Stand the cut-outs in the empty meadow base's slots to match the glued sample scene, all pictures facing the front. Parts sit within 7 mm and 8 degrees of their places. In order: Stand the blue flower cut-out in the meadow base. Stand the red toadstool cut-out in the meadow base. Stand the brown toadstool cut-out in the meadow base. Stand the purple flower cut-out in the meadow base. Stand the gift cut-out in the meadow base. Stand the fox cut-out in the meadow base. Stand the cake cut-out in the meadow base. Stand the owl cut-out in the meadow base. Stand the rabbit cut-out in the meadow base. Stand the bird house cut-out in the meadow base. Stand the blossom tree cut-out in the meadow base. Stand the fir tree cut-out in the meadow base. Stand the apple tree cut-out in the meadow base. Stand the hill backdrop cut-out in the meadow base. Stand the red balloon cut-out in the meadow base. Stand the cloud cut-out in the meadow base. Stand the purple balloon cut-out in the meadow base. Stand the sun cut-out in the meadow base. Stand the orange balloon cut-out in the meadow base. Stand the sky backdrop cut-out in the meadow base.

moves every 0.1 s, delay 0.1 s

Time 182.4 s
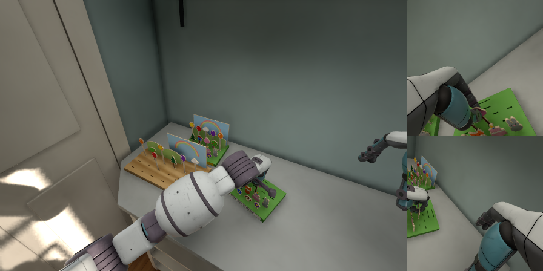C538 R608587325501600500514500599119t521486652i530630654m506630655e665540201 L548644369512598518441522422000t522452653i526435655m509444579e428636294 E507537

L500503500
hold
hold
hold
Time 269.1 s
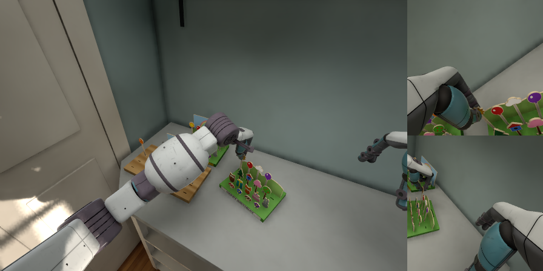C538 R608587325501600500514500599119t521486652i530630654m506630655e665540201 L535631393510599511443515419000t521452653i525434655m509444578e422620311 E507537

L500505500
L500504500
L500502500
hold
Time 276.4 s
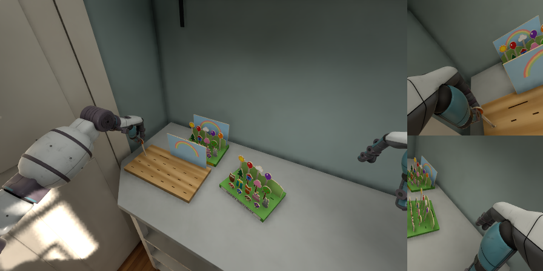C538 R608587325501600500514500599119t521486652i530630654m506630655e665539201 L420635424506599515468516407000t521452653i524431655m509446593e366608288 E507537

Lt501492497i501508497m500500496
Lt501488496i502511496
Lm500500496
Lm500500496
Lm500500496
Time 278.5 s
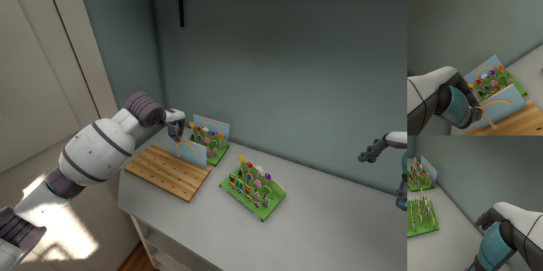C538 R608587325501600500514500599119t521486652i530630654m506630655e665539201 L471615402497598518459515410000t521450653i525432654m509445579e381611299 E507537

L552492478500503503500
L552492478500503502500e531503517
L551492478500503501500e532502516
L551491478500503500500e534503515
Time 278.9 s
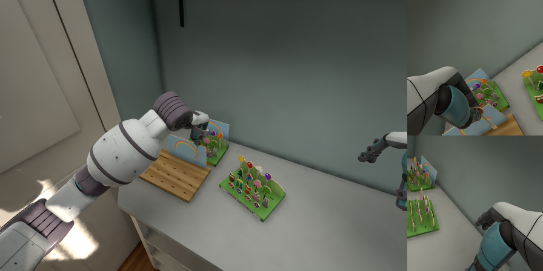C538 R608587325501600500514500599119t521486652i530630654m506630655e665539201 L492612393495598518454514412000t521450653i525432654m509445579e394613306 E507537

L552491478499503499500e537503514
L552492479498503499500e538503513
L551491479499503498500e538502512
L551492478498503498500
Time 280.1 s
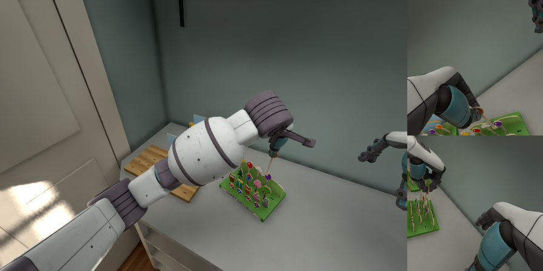C538 R608587325501600500514500599119t521486652i530630654m506630655e665539201 L557603365505599511443512418000t521450653i525432654m509445579e440610320 E507537

L520538492499503498500e504518486
L506543497e493520485
L500537499500502499500
L499528500
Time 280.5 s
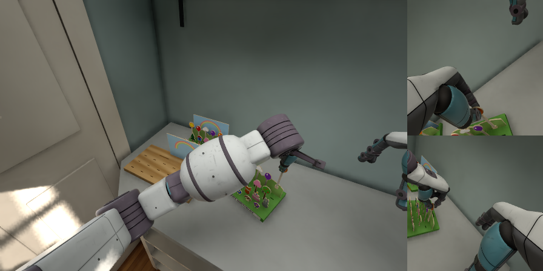C538 R608587325501600500514500599119t521486652i530630654m506630655e665539201 L564618362507599510441512420000t521450653i525432654m509445579e444616316 E507537

L500520500
L500511500
hold
hold
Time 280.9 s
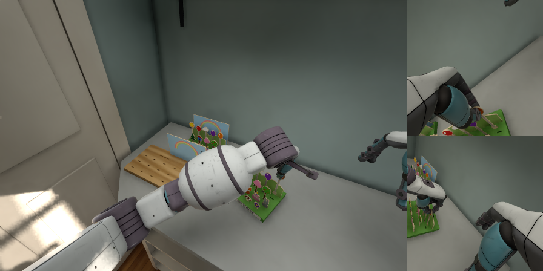C538 R608587325501600500514500599119t521486652i530630654m506630655e665540201 L564625362507599510440512421000t521450653i525432654m509445579e442620313 E507537

hold
L500506499
L500513498
L500517498501499501500
L500515499
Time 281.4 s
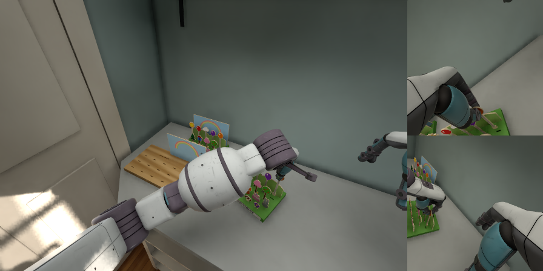C538 R608587325501600500514500599119t521486652i530630654m506630655e665540201 L564627362507599510440512421000t521450653i525432654m509445579e441621311 E507537

L500509500
L499503500
hold
L500500500
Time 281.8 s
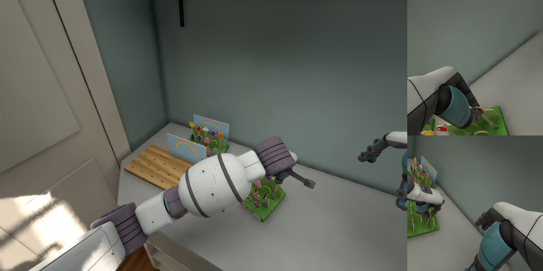C538 R608587325501600500514500599119t521486652i530630654m506630655e665540201 L564632361506599511441512420000t521450653i525432654m509445579e441623310 E507537

hold
L500501500
L500502500
L500503500
L501503501
L500504501
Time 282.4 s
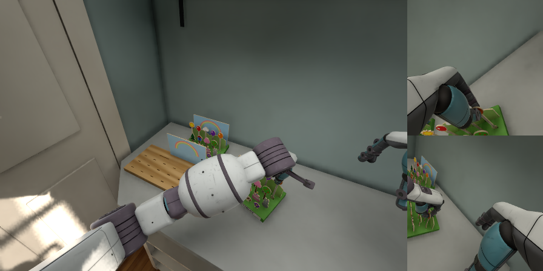C538 R608587325501600500514500599119t521486652i530630654m506630655e665540201 L564632361506599511441512420000t521450653i525432654m509445579e441623310 E507537

L500505501499500499500
L499506500
L500506500
L500505500
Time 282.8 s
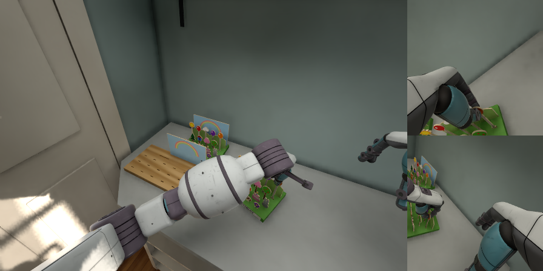C538 R608587325501600500514500599119t521486652i530630654m506630655e665540201 L564634362507599510441512420000t521450653i525432654m509445579e440624309 E507537

L500503500
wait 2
Lt501494498i501506498
Lt500499500i500501500
Lt500501500i500499500
hold
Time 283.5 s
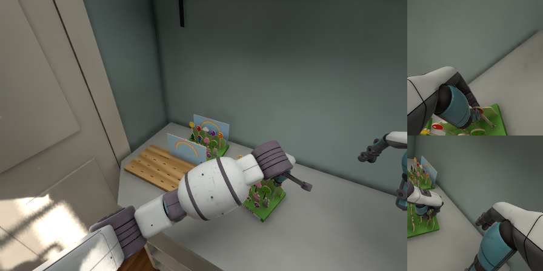C538 R608587325501600500514500599119t521486652i530630654m506630655e665540201 L564636362507599510441512420000t521451653i525431655m509445579e440624308 E507537

Lt500501500i500499500
Lt500501500i500499500
Lt500504500i499496500
Lt500504500
Lt500504500m500500502
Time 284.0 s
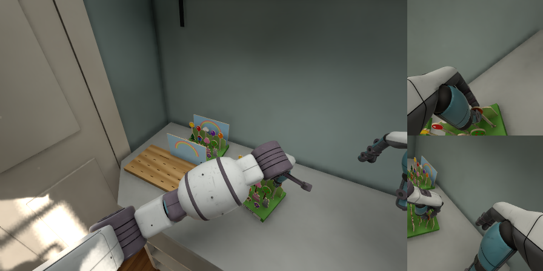C538 R608587325501600500514500599119t521486652i530630654m506630655e665540201 L564636362507599510441512420000t521454653i524428655m509445579e440624308 E507537

Lt501503500m500501506
Li500499500m500501505
Lt500502500m500501509
Li500499500m500500505
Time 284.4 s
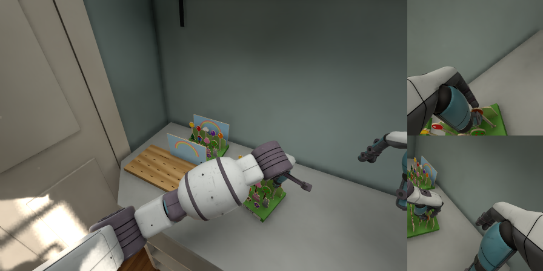C538 R608587325501600500514500599119t521486652i530630654m506630655e665540201 L564636362507599510441512420001t522457653i524426655m509446584e440624308 E507537

Lm499499505
L500497500m499500503
L500491500m500500503e501494505
L498482501500499500500e501491508
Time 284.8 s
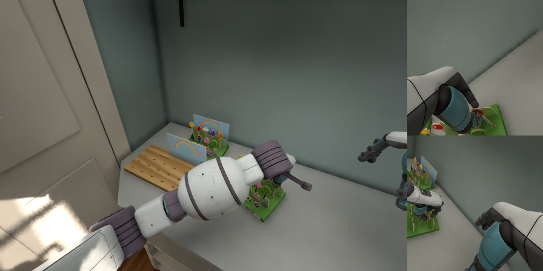C538 R608587325501600500514500599119t521486652i530630654m506630655e665540201 L564635362507599510441512420003t521458653i524425655m508445590e440624308 E507537

L495473503m500500502
L486472509500498501500
L472476517499497501500
L459485524497496502500
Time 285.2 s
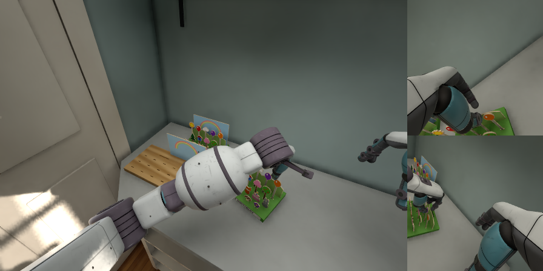C538 R608587325500600500514500599119t521486652i530630654m506630655e665539201 L560625364506599510443512419002t521458653i524425655m508446592e440620312 E507537

L452490529496496502500e470488508
L451492530495496503500
L451494530495495503500
L452494529496495503500
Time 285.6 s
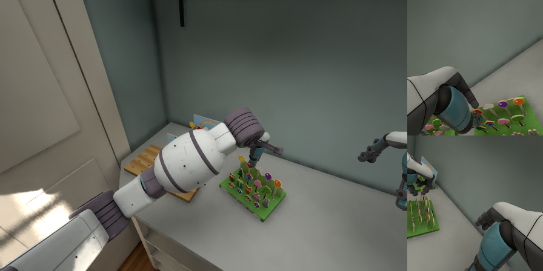C538 R608587325500600500514500599119t521486652i530630654m506630655e665540200 L541620376503600504447505415002t521458653i524425655m508446593e428616315 E507537

L451494529497495502500
L450493529498496501500
L450494528500496500500e467490498
L450494528502495499500e465491495
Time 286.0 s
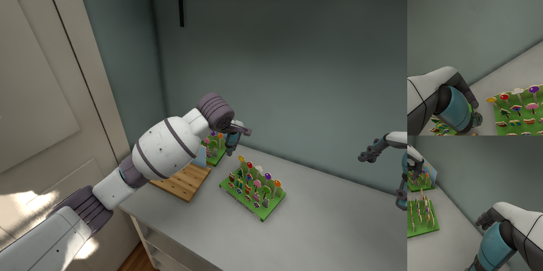C538 R608587325500600500514500599119t521486652i530630654m506630655e665540201 L520618388501600501453501412002t521458653i524425655m508446593e416612316 E507537

L449494528504495498500
L450495527506495498500
L450495527507495497500
L451494527506496497500
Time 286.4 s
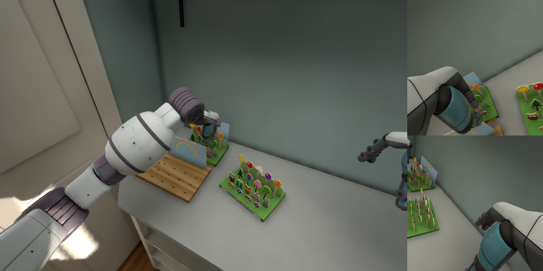C538 R608587325500600500514500599119t521486652i530630654m506630655e665540201 L499615400503600507460508409002t521458653i524425655m508446593e402610313 E507537

L451495527505496498500
L454497526505496499500
L460504522503496499500e478496491
L470511516501497499500e484498492
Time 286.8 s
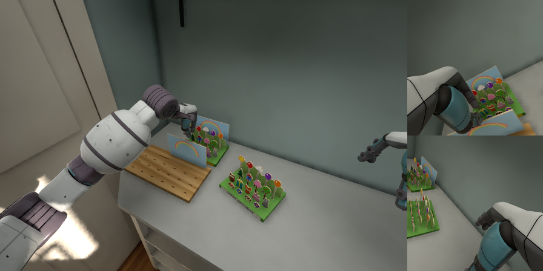C538 R608587325500600500514500599119t521486652i530630654m506630655e665540201 L479613411506599514465515408002t521458653i524425655m508446593e390608308 E507537

L483516510501498500500
L493515504
L499510501
L500503500500499500500
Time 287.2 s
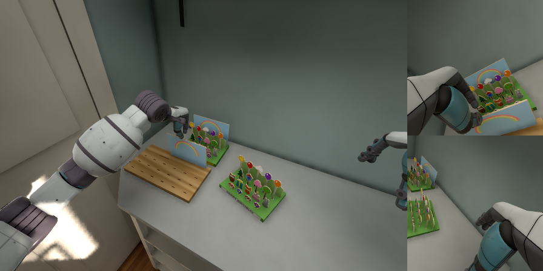C538 R608587325501600500514500599119t521486652i530630654m506630655e665540201 L472619415506599515467516407002t521458653i524425655m508446593e386608305 E507537

hold
hold
L503505499
L505511498
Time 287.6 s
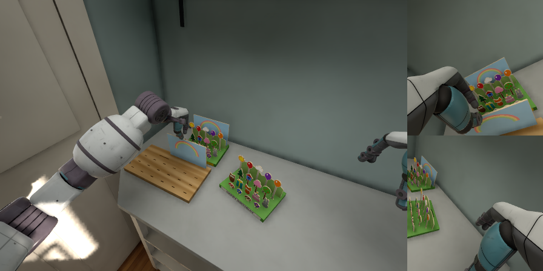C538 R608587325501600500514500599119t521486652i530630654m506630655e665539201 L472619415506599515468516407002t521458653i524425655m508446593e386609304 E507537

L505517498
L503518499
L501517499
L500513500
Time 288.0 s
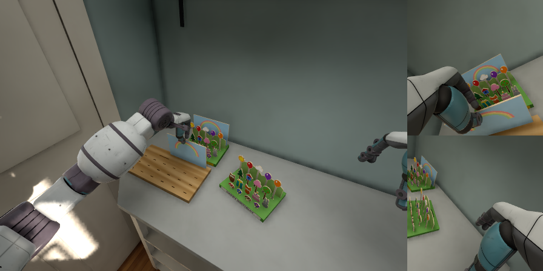C538 R608587325501600500514500599119t521486652i530630654m506630655e665539201 L474625414506599515468516407002t521458653i524425655m508446593e387611303 E507537

L500507500
hold
hold
hold
Lt500498500i500503500
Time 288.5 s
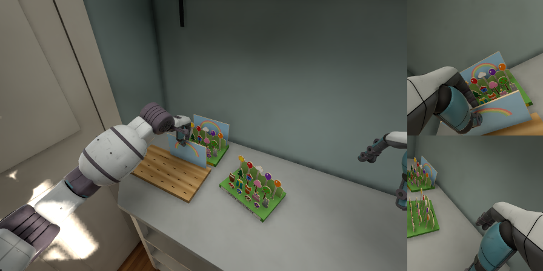C538 R608587325501600500514500599119t521486652i530630654m506630655e665539201 L474629414506599515468516407002t521458653i524425655m508446593e387613302 E507537

Lt500496500i500504500
Li500504500
Lt500496500i500505500
Lt500497500i500504500
Lt500497500i501505500
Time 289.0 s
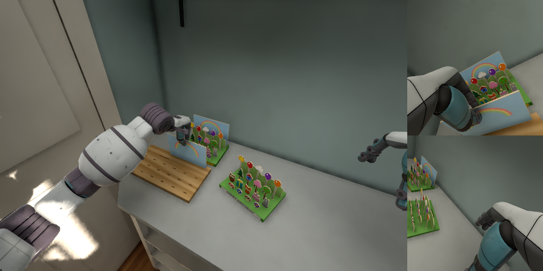C538 R608587325501600500514500599119t521486652i530630654m506630655e665539201 L474629414506599515468516407000t521454653i524430655m508446593e387613302 E507537

Lt500497500i500501500
Lt500499500i500503499
Lt501493498i502509497m500500498
Lt502487495i503515494m500501496
Lt502485495i503516494
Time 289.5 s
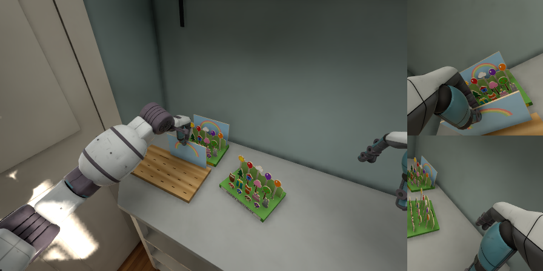C538 R608587325501600500514500599119t521486652i530630654m506630655e665539201 L474629414506599515468516407000t521452653i525433655m508446592e387613302 E507537

Lt501485495i502516494m500500496
Lm500500496
Lm500500496
L500495500t502485495m500500496
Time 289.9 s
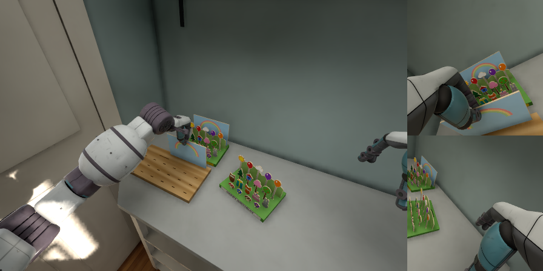C538 R608587325501600500514500599119t521486652i530630654m506630655e665539201 L474629414506599515468516407000t521451653i525434655m508446587e387613302 E507537

L500487500
L501476500m501500496
L503467499500501500500
L510461497500502500500m500499497
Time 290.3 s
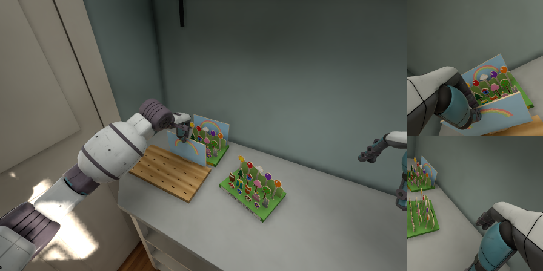C538 R608587325501600500514500599119t521486652i530630654m506630655e665539200 L474624414506599515468516407000t521451653i525434655m509446583e387611303 E507537

L519456494499503501500e509482520
L531459490499504501500e516483522
L542464487499505500500m500499498e523487522
L548473485499505500500
